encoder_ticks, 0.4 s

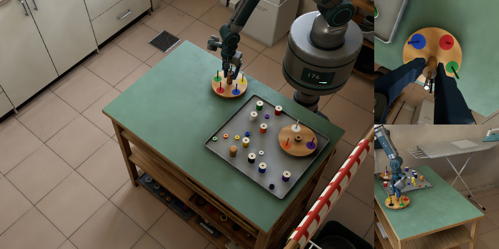R joints 60 38 116 0 26 129, 271 -420 899, 0 0 -100, -17 -98 0, 26. Torso joints 247. Base. Camera 1568 -210 2331, -55 -18 -81, -26 96 -4
2733,2482,3366,2052,2344,3521,26,247,0,0,2048

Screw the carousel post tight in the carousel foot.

2737,2479,3375,2046,2345,3921,18,247,0,0,2048
